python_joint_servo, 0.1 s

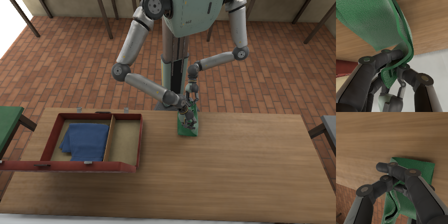R joints 34 49 -59 102 -50 -32 -136, 524 -180 135, 34 28 -90, -29 -88 -38, 0, tips 0 4 141, 23 -16 138, 0 16 148, -23 7 142. L joints 38 11 -126 99 67 -62 -69, 367 -96 114, 71 -34 -62, 58 78 24, 2, tips 0 7 144, 23 9 141, 0 -13 149, -23 3 143. Torso joints 935. Base. Camera 899 -513 1100, -47 21 -86, 40 92 1
right.servo_j([0.601, 0.850, -1.031, 1.776, -0.870, -0.556, -2.378])
right.gripper.move(0.000)
right.move_thumb(0.000, 0.004, 0.141)
right.move_index(0.023, -0.016, 0.138)
right.move_middle(0.000, 0.016, 0.148)
right.move_ring(-0.023, 0.007, 0.142)
left.servo_j([0.672, 0.192, -2.195, 1.723, 1.173, -1.081, -1.196])
left.gripper.move(0.002)
left.move_thumb(0.000, 0.007, 0.144)
left.move_index(0.023, 0.009, 0.141)
left.move_middle(0.000, -0.013, 0.149)
left.move_ring(-0.023, 0.003, 0.143)
torso.move(0.935)
base.move(0.000, 0.000, 0.000)

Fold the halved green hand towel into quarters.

right.servo_j([0.546, 0.913, -1.020, 1.788, -0.774, -0.485, -2.444])
right.move_thumb(0.000, 0.025, 0.124)
right.move_middle(0.000, -0.009, 0.138)
right.move_ring(-0.023, 0.005, 0.140)
left.servo_j([0.654, 0.149, -2.202, 1.682, 1.181, -1.091, -1.355])
left.gripper.move(0.000)
left.move_thumb(0.000, -0.023, 0.123)
left.move_index(0.023, 0.013, 0.138)
left.move_middle(0.000, 0.014, 0.137)
left.move_ring(-0.023, 0.013, 0.137)
